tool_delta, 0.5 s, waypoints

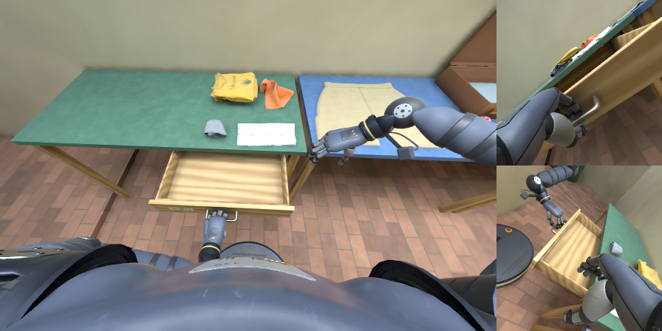R 264 462 303, 0 100 0, -100 0 6, 74, tips 15 2 125, 21 91 126, 4 91 125, -13 92 122, -27 91 109. L -97 682 163, 3 88 47, -5 47 -88, 5, tips 16 -39 123, 22 -59 124, 5 -59 124, -13 -60 122, -27 -64 109. Base. Head 3 58. Camera 1395, 0 85 53, 100 0 0

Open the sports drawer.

R500500500500500500499t500500500m500499500r500500500l499502499 L500500500500500500516t499510501i499495500m499494501r501494500l500495500 B500500500 E499500
